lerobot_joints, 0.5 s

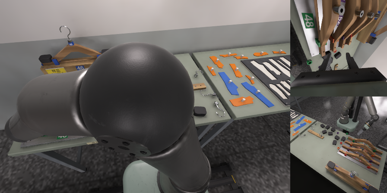R joints -74 16 -6 115 -49 66 0, 335 333 169, 63 -34 -70, 78 22 59, 46. Torso joints 423. Base. Camera 7 137 627, 61 -10 -79, -16 -99 0
{"j1.pos": -74.3, "j2.pos": 15.6, "j3.pos": -5.8, "j4.pos": 114.8, "j5.pos": -48.8, "j6.pos": 66.5, "j7.pos": -0.2, "grip.pos": 42, "t1.pos": 422.7, "forward.pos": 0.0, "left.pos": 0.0, "turn_left.pos": 0.0}

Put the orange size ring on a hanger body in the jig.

{"j1.pos": -50.8, "j2.pos": 13.4, "j3.pos": -9.2, "j4.pos": 113.0, "j5.pos": -22.0, "j6.pos": 51.0, "j7.pos": -41.6, "grip.pos": 42, "t1.pos": 422.7, "forward.pos": 0.0, "left.pos": 0.0, "turn_left.pos": 0.0}
